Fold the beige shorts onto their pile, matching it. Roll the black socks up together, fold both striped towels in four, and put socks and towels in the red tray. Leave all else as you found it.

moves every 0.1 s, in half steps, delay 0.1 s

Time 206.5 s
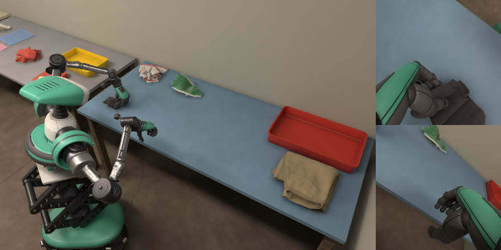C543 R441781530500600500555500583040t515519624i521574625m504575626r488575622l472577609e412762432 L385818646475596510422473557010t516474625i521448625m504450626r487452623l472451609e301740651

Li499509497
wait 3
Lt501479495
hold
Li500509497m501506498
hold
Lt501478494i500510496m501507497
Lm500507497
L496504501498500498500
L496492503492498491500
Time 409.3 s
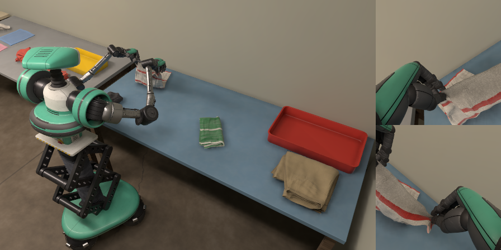C543 R451769671505595531536469588000t516541624i523554627m505550626r487547622l472549609e443769558 L412771704525595520444531423000t516463625i522448626m504450624r487453622l472451609e321772638

B496489507
B494483511
B492477515
B489471519
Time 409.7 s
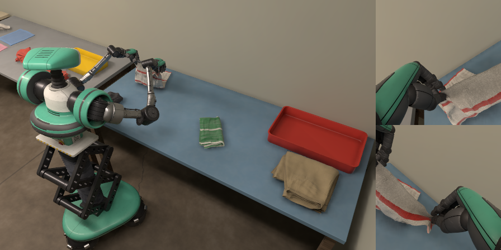C543 R451769670505595531534470589000t516541624i523554627m505550626r487547622l472549609e445768557 L412771702525595520446531422000t516463625i522448626m504450624r487453622l472451609e322772635

B488465522
B486460526
B485455528
B483451531
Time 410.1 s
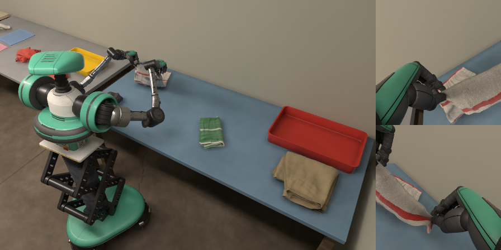C543 R452769666503595531529469591000t516541624i523554627m505550626r487547622l472549609e453768553 L411770696524595521450531419000t515463625i522448626m504450624r487453622l472451609e325772623

B483448533
B482446535
B482444536
B481443537
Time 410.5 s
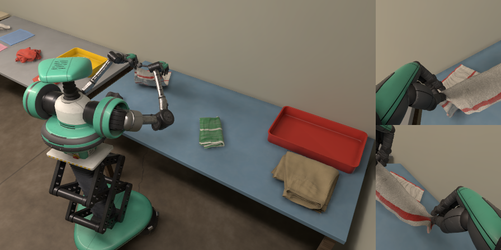C543 R456769660500595531521469593000t516541624i523554627m505550626r487547622l472549609e466768547 L412770686522595524458531415000t515463625i522448626m504450624r487453622l472451609e333772606

B481442537
B481442537
B481443536
B482445536
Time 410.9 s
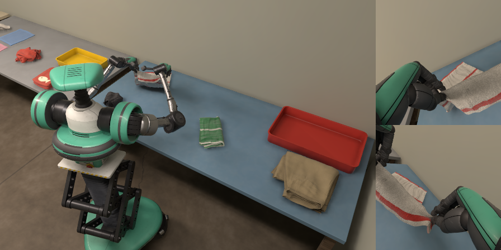C543 R459769654497595531511469595000t516541624i523554627m505550626r487547622l472549609e482768543 L413770675519595526467531411000t515463625i522448626m504450624r487453622l472451609e343772588

B482448534
B483451532
B484455529
B486459527
